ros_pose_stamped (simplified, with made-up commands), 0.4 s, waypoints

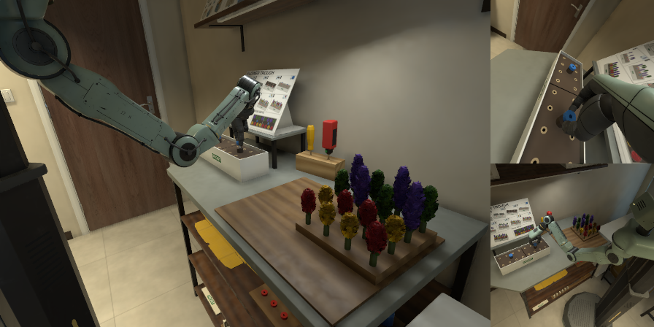R 673 -237 141, 1 0 -100, 85 53 1, 11, tips 20 35 148, 21 77 150, 9 54 76, -13 52 68. Base. Camera -368 -574 446, 89 27 -35, 27 -96 -8
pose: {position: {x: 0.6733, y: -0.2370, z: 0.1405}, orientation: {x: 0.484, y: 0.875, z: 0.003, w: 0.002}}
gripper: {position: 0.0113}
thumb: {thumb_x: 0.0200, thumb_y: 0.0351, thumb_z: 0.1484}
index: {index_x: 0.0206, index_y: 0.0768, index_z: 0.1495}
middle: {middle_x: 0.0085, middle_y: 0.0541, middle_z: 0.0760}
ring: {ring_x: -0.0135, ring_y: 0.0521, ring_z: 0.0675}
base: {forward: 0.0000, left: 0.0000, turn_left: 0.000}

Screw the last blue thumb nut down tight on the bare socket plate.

pose: {position: {x: 0.6736, y: -0.2370, z: 0.1291}, orientation: {x: 0.484, y: 0.875, z: 0.003, w: 0.002}}
gripper: {position: 0.0000}
thumb: {thumb_x: 0.0210, thumb_y: 0.0459, thumb_z: 0.1454}
index: {index_x: 0.0226, index_y: 0.0658, index_z: 0.1465}
middle: {middle_x: 0.0085, middle_y: 0.0537, middle_z: 0.0762}
ring: {ring_x: -0.0134, ring_y: 0.0521, ring_z: 0.0676}
